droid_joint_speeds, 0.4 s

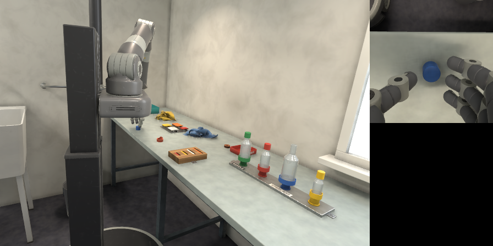R joints -69 55 11 93 -22 33 -24, 177 600 55, -2 10 -99, -23 97 10, 43, tips 0 -34 176, 30 32 178, 0 32 178, -30 32 178. Torso joints 859. Base. Camera 22 -997 482, 29 92 -25, 96 -28 7

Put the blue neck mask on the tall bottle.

[-0.02, 0.13, -0.02, -0.05, 0.00, -0.09, 0.04, 0.87, 0.000, 0.024, 0.001, 0.000, -0.026, 0.000, 0.000, -0.024, 0.000, 0.000, -0.024, 0.000, 0.000, 0.000, 0.000, 0.000]
